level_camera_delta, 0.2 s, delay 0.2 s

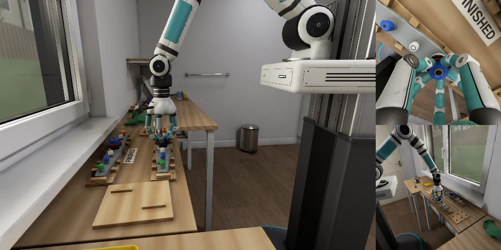R -93 232 709, 0 100 0, 9 0 100, 29, tips 0 -23 147, 22 -10 146, 17 15 146, -9 20 146, -21 -3 146. Base. Camera 300, 0 25 97, 100 0 0

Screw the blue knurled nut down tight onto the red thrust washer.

R499501500500522500485t500517491i480515488m478487487r504478489l524498487 B500500500
